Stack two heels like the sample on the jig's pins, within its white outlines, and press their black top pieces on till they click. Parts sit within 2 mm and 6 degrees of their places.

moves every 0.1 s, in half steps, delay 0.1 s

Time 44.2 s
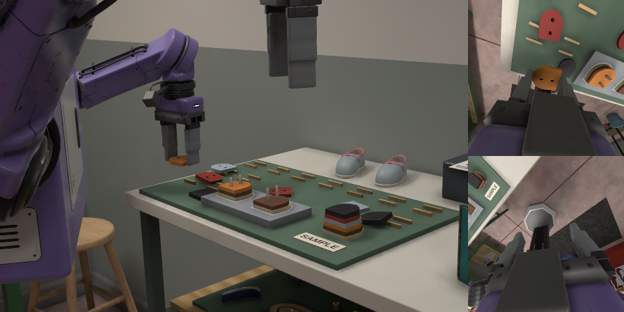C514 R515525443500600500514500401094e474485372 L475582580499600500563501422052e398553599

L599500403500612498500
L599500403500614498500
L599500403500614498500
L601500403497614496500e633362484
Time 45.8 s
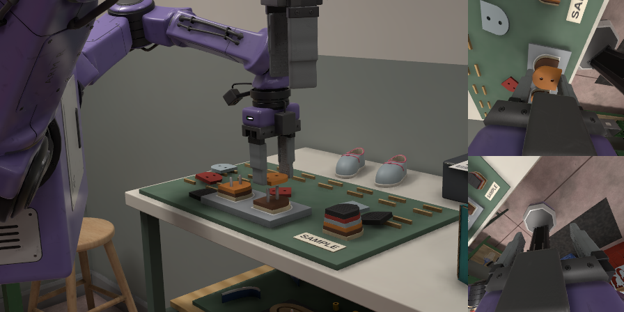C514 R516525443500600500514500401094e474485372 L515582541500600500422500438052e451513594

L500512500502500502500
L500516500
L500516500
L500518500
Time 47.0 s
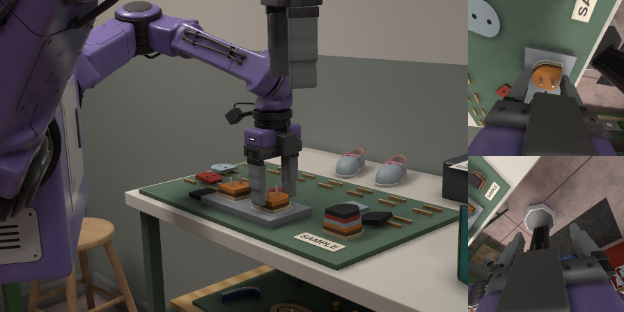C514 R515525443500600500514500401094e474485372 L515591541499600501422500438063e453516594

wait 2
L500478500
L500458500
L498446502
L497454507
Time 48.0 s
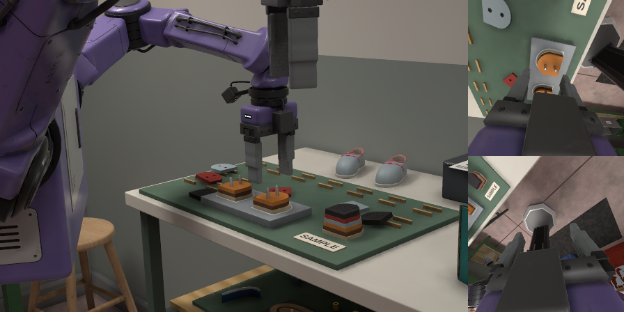C514 R516525443500600500514500401094e474485372 L513582548499600501422500438063e446515597

L462500618e407562543
L457500635500502500500
L454502650
L453504654
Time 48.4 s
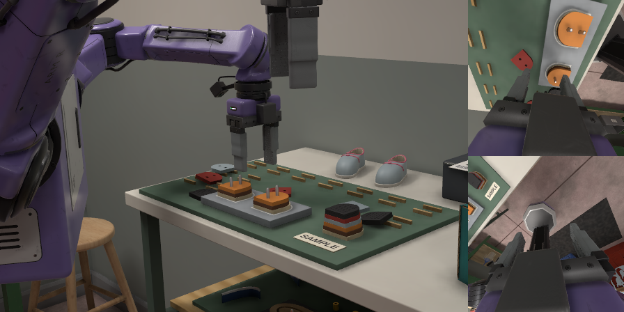C514 R515525443500600500514500401094e474485372 L507582567500600500421500439063e433523603

L451506654500502500500
L453512652
L453518646
L458522637
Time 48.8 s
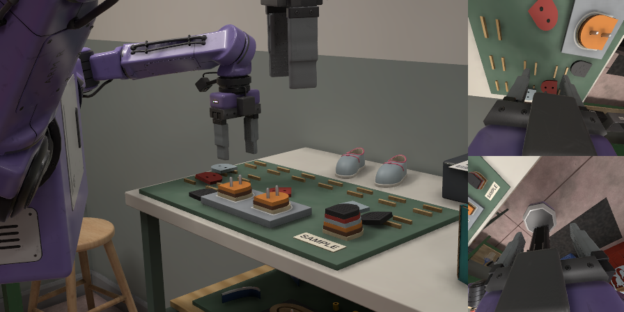C514 R515525443500600500514500401094e474485372 L497584598500600499420499439063e414540604

L464524617
L470524596
L479518567502502500500
L486512544
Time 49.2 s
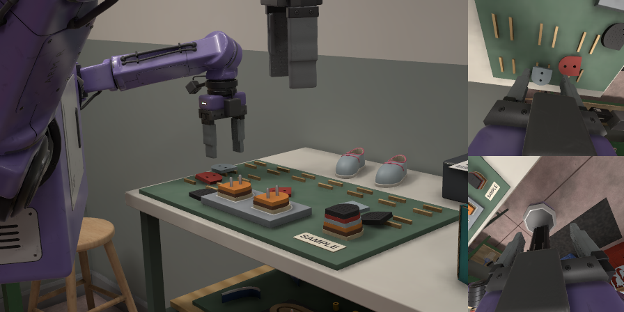C514 R515525443500600500514500401094e474485372 L491588616500600499420499440063e409545603

L494506522
hold
hold
hold
L500510500502500502500
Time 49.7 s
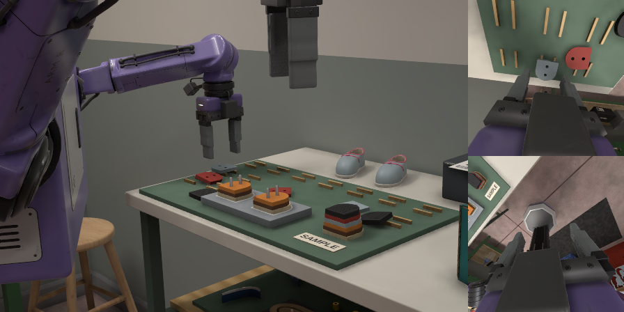C514 R515525443500600500514500401094e474485372 L491589619500600499420500440063e409545603

L500522498
L500534498
L502538498
L500532500500498500500
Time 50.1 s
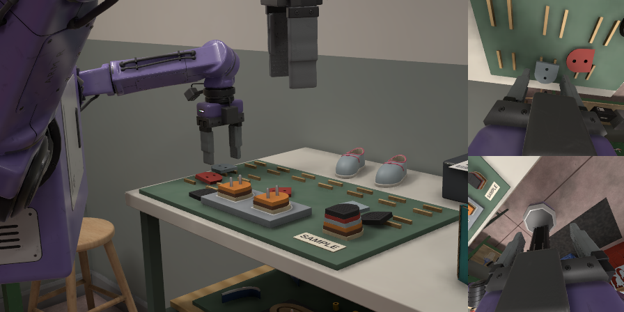C514 R515525443500600500514500401094e474485372 L491593618500600500420500440063e409545603

L500522500
hold
L500504500500500500475
L500500500
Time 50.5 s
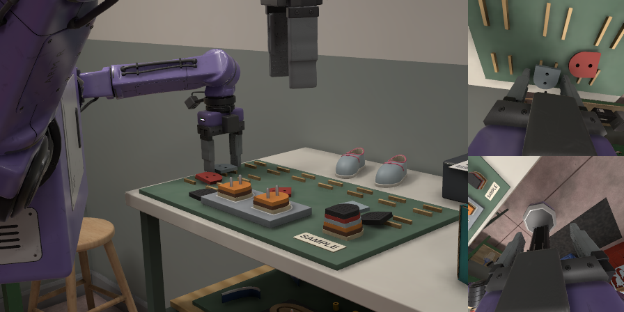C514 R515525443500600500514500401094e474485372 L491597618500600500420500440048e408546603

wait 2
L500494500
L499468496500502500500
L502440489500508500500
L504422471500522500500
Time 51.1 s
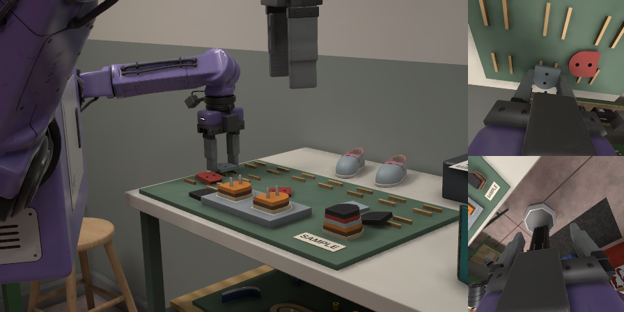C514 R516525443500600500514500401094e474485372 L491594618500600500420500440048e409545603

L508426447500542500500
L510452416500566500500
L515478389500586500500
L517496368498602500500
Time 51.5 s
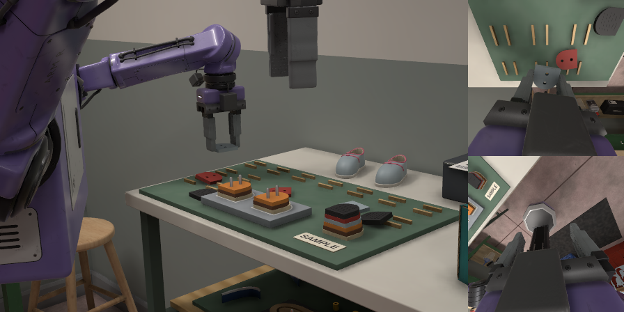C514 R515525443500600500514500401094e474485372 L492582608500600501406500466048e410543604

L519500358498610500500
L518500352498614500500
L518500354498612500500
L515500369498602500500
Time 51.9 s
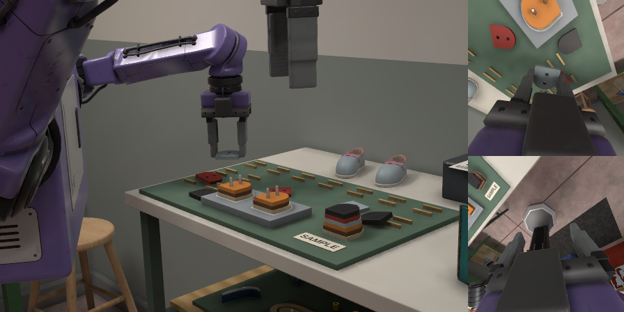C514 R515525443500600500514500401094e474485372 L495582582500600501405500533048e417537605

L513502389498586500500
L510502418498562498500
L508502445498542498500
L505500473
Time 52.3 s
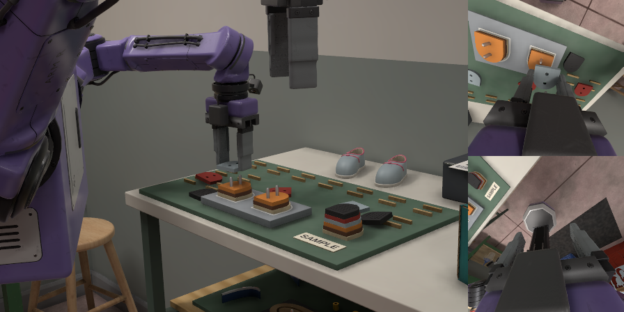C514 R516525443500600500514500401094e474485372 L498582564500600501433499574048e425529604

L502500489498508500500
hold
hold
L498506500
